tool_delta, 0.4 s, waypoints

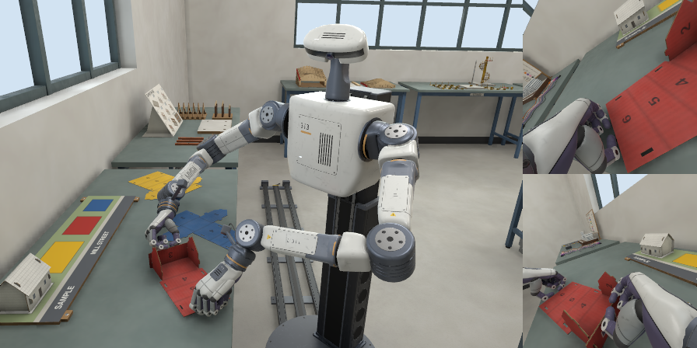R -254 629 1008, 51 61 -61, -68 -15 -71, 0, tips 17 36 103, 19 60 106, 7 43 69, -10 41 61, -22 40 55. L -112 675 798, -3 100 -3, 83 4 56, 5, tips 18 -33 106, 18 -61 107, 6 -44 74, -10 -40 66, -21 -39 59. Base. Camera 673, 1 36 93, 100 -2 0

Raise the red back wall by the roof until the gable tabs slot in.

R491496508502500501503t500498503i500499500m500500500r500500501l501500501 L507498501500500499501t500499499i500500500m500500500r500500500l500500500 B500500500
